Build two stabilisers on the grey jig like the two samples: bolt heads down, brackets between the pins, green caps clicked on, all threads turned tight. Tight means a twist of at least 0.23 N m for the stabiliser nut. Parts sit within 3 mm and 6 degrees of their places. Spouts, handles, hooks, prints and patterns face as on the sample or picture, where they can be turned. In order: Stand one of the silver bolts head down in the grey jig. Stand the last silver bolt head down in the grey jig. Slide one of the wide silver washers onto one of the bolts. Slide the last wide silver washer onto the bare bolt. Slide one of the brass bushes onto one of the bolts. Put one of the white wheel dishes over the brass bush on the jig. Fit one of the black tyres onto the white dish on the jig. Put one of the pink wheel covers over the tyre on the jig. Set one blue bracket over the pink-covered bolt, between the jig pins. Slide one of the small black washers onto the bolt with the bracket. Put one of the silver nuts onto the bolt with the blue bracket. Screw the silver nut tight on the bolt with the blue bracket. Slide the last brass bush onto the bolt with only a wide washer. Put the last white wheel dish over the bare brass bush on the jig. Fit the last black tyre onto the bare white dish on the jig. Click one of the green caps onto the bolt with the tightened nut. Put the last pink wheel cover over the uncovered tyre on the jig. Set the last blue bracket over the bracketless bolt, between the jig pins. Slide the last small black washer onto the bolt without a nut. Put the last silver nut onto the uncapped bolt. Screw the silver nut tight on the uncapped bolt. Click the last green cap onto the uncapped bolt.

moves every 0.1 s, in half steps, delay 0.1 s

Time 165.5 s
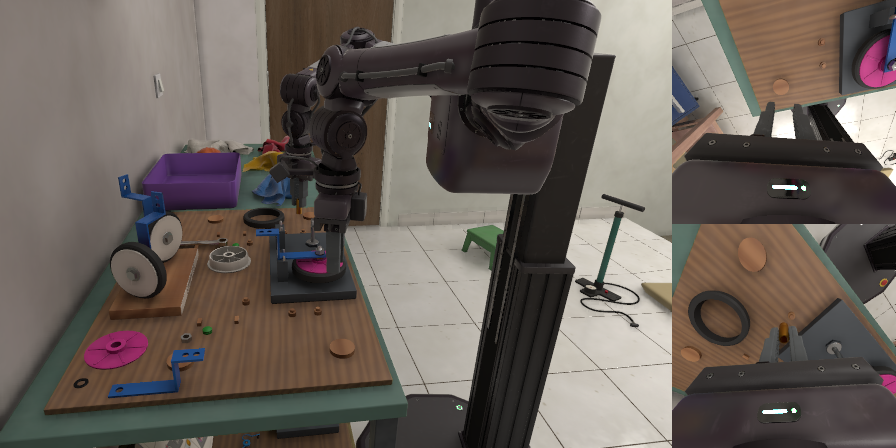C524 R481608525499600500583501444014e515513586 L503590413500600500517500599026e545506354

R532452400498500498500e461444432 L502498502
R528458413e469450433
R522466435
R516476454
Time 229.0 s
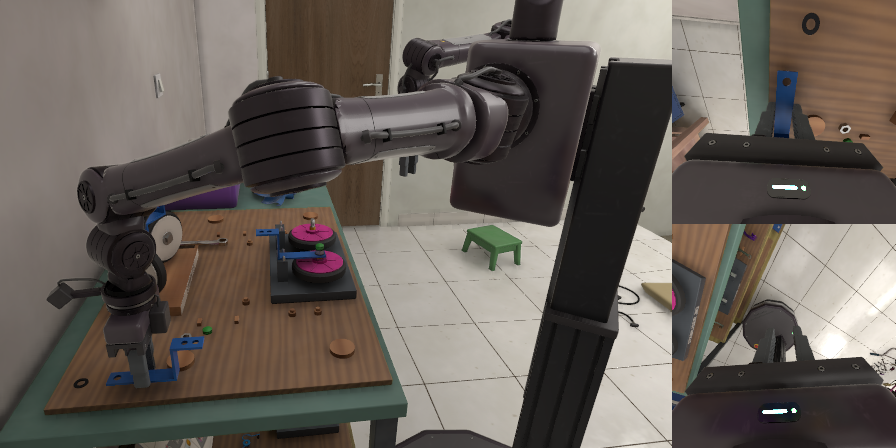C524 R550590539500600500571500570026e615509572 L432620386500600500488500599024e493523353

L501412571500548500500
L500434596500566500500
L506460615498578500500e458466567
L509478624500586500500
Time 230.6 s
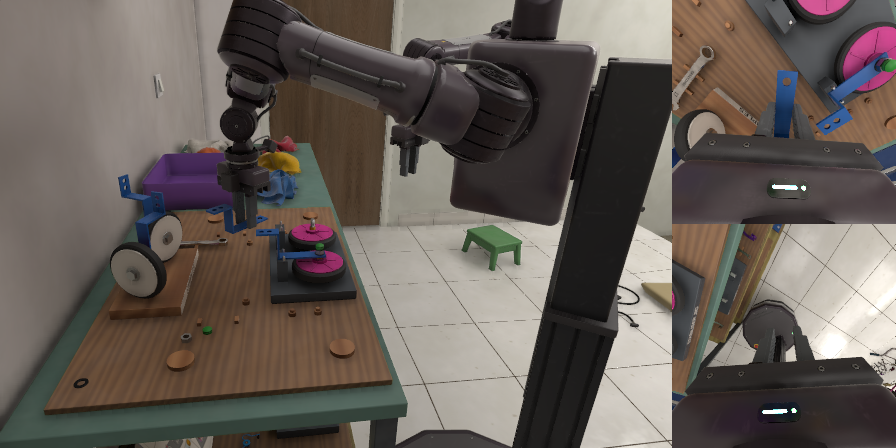C524 R551590540500600500571500570026e615509572 L460600480500600500568500427024e480504415

L566498571502570500500
L557500556502558500500
L542504539500542500500
L529508523500528500500
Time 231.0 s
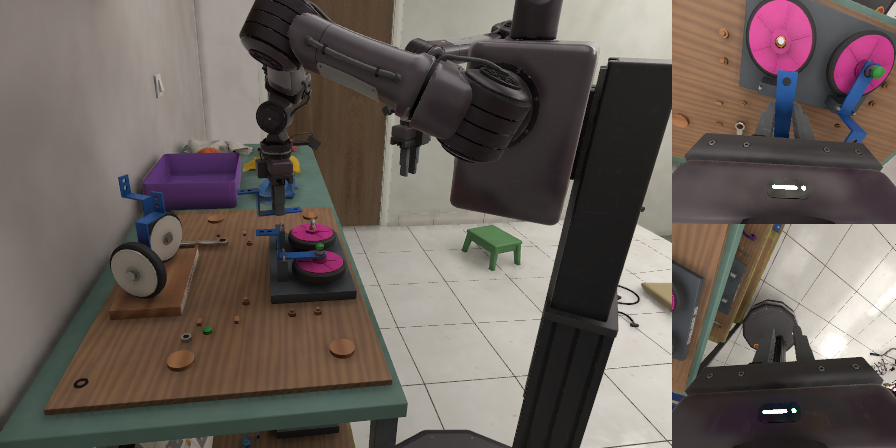C524 R551590540500600500571500570026e615509572 L473600495500600500524500403024e484502427

L516508511502514500500
L507504503
hold
L502498498500500500500
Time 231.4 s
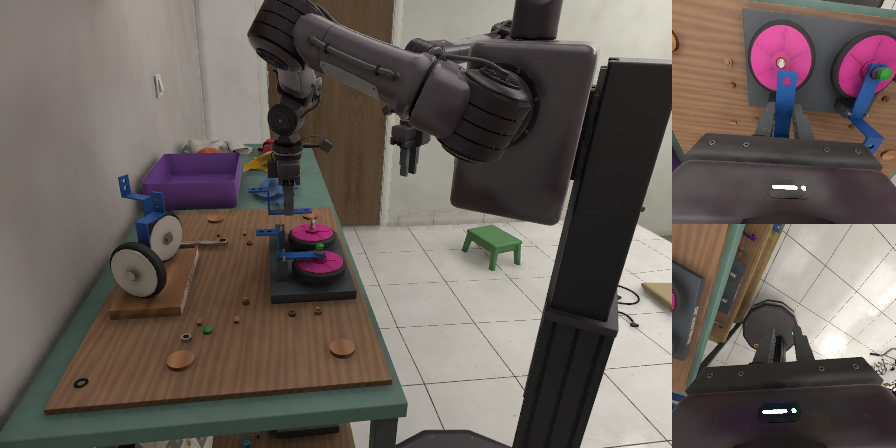C524 R551590540500600500571500570026e614509572 L476602498501600500515500401024e485503429

hold
hold
L499498496
hold
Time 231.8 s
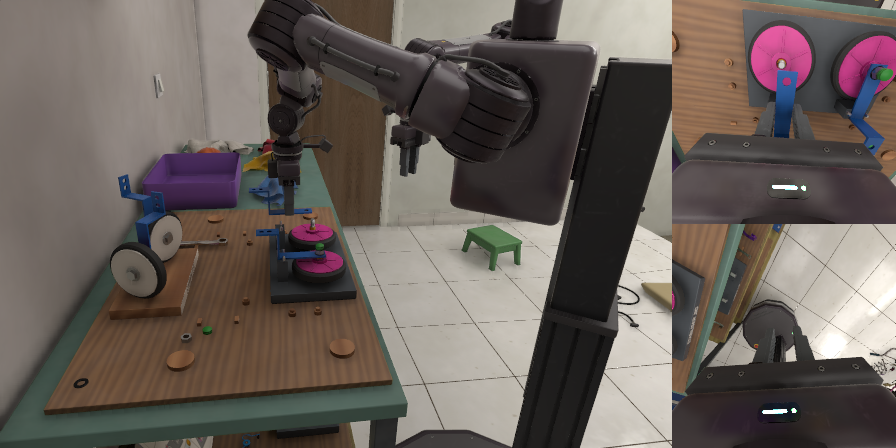C524 R551590540500600500571500570026e615509572 L476602498501600500515500401024e485503429

L499498494
L499498492
hold
hold
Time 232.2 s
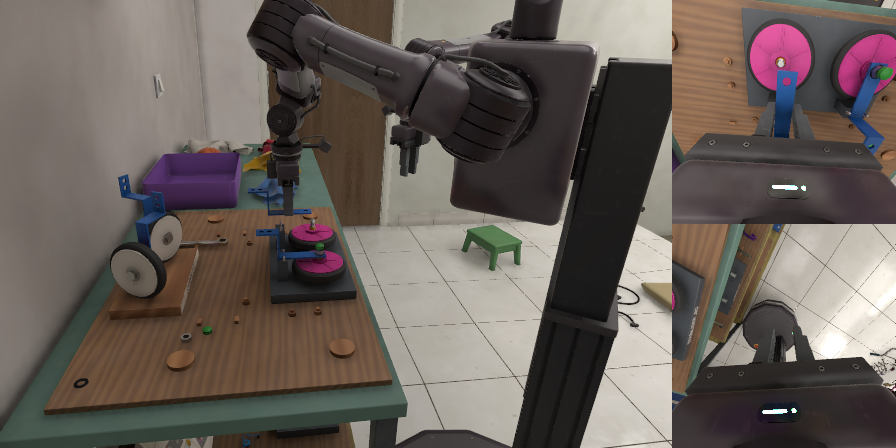C524 R551590540500600500571500570026e615509572 L476602498501600500515500401024e485503428

hold
L504498499
L506500501
L514504508500502502500
L519508513
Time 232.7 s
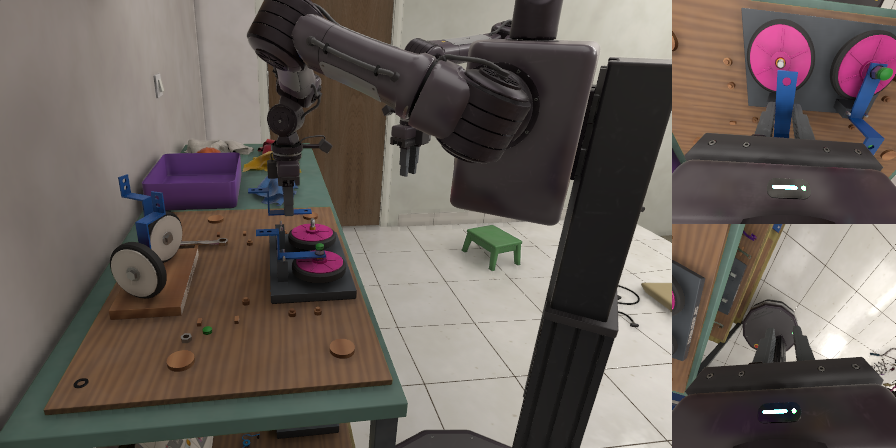C524 R551590540500600500571500570026e615509572 L476602498500600500515500401024e485503430

L518516509
L511522504500500500500
L504520501
L502514498
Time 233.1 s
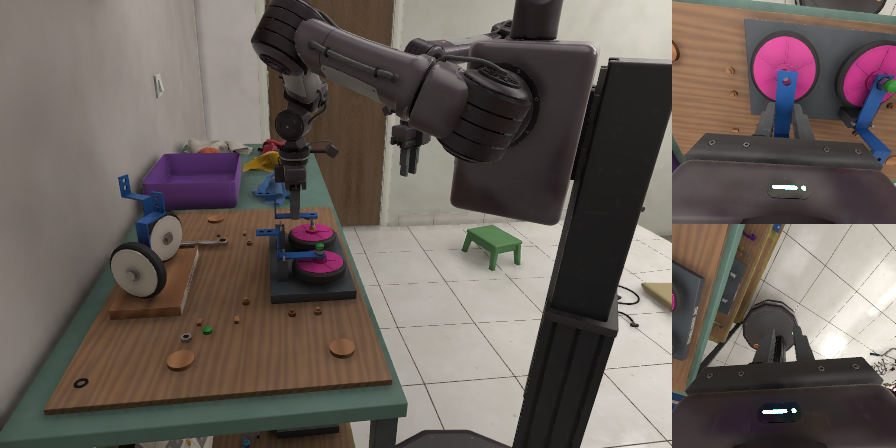C524 R551590540500600500571500570026e615509572 L480607501500600500514500401024e485506433

L501508496
L501502496
L502500498
hold
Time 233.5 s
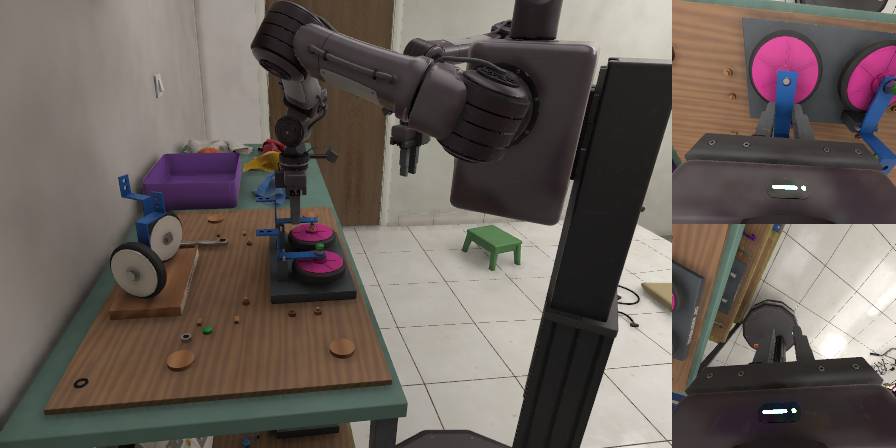C524 R551590540500600500571500570026e615509572 L480608501500600500514500401024e485507433

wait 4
L502496498
hold
hold
hold
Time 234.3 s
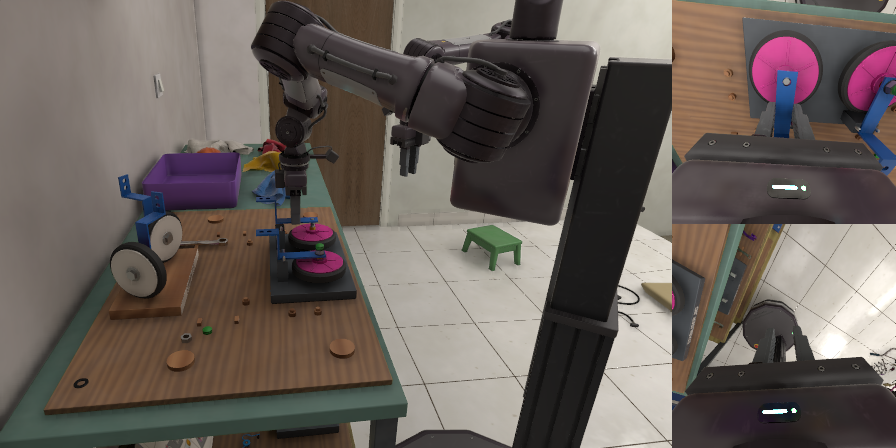C524 R551590540500600500571500570026e615509572 L480608501500600500514500401024e485507433

L502502498
L502506498
L502512498
L502516498500502500510
L502514498
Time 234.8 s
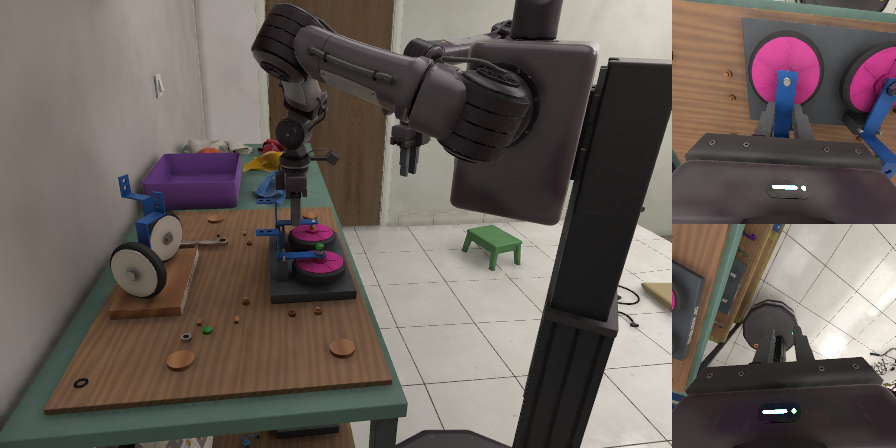C524 R551590540500600500571500570026e615509572 L480611501500600500514500401024e485508434

L502506498500502500500
hold
hold
L499500496
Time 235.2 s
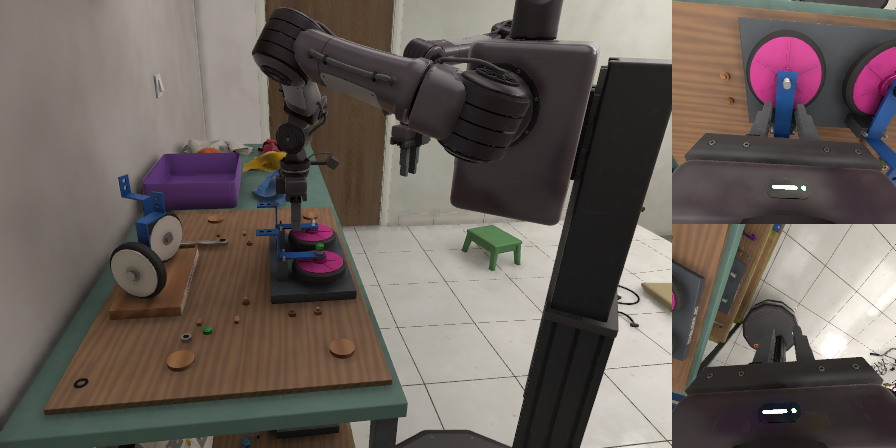C524 R551590540500600500571500570026e615509572 L480612501500600500512500401034e485509434

hold
hold
hold
L502494498
L502486498
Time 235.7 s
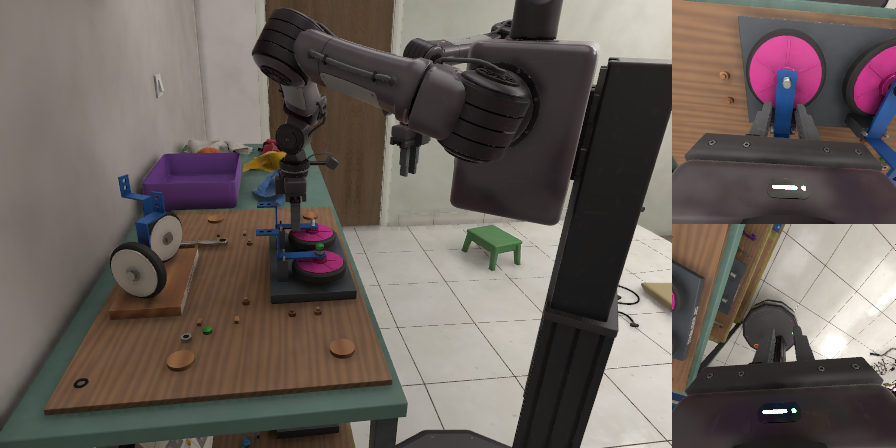C524 R551590540500600500571500570026e615509572 L480612501500600500512500401034e485509434

L501466496
L498446490500498500495
L490424480500494500500
L481416465500488500500
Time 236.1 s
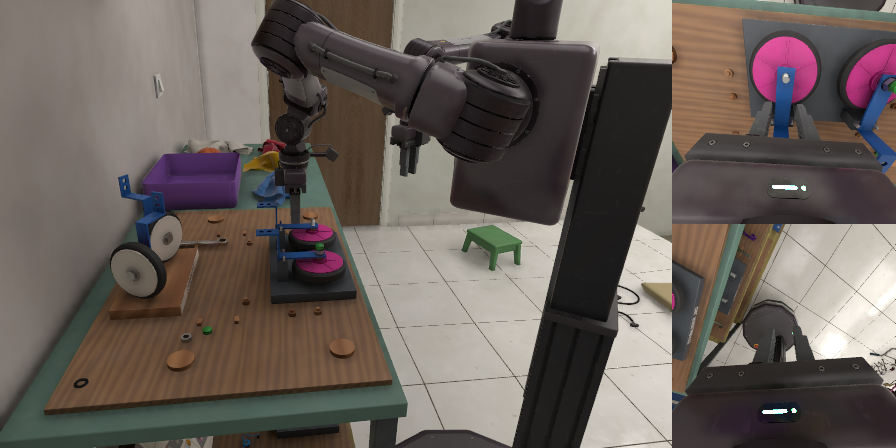C524 R551590540500600500571500570026e615509572 L479604500500600500513500401034e486502430

L466430441500478500500
L453454421500470500500
L439482406500464500500
L434504397500462500500
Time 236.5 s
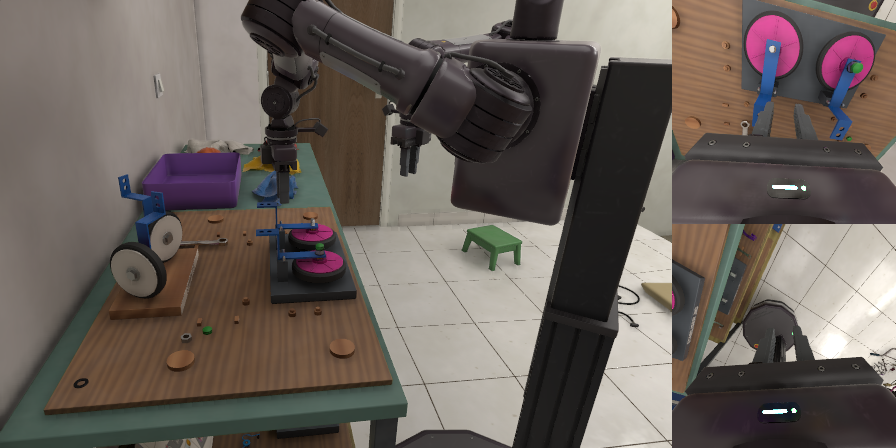C524 R551590540500600500571500570026e614509572 L470590487500600500532500405029e483497414

L433516393500460500500e487510421
L435518392500460500500
L435518394500460500500
L435518392498458500500
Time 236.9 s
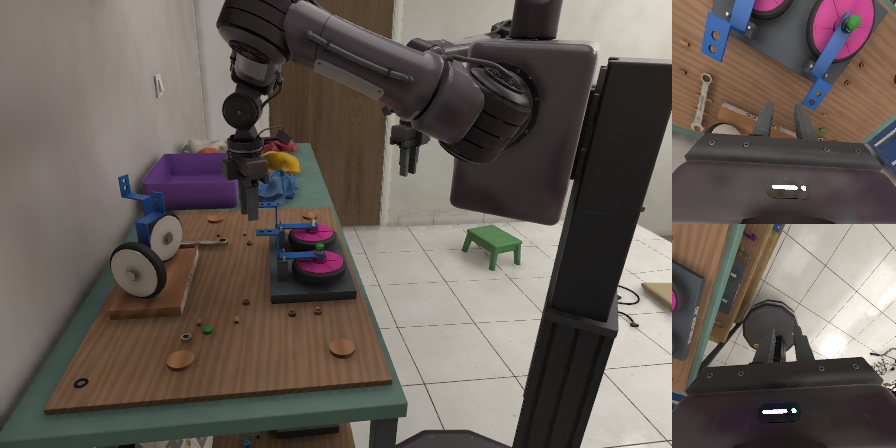C524 R551590540500600500571500570026e615509572 L455594463500600501559500419029e481500395

L435520392498460500500
L433520393500460500500
L433518395500460500500
L435516394500460500500
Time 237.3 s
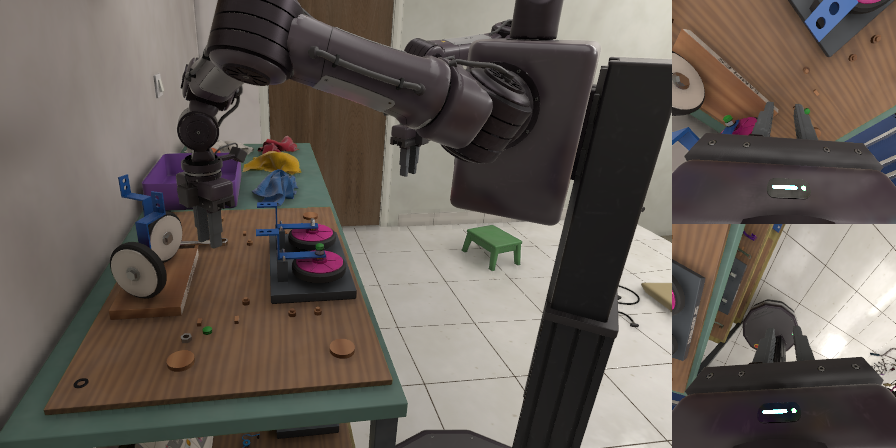C524 R551590540500600500571500570026e615509572 L440598440501600500581500442029e481505381

L435518394500458502500e505516471
L435518394498458502500
L433516395498460500500
L434518397500460500500
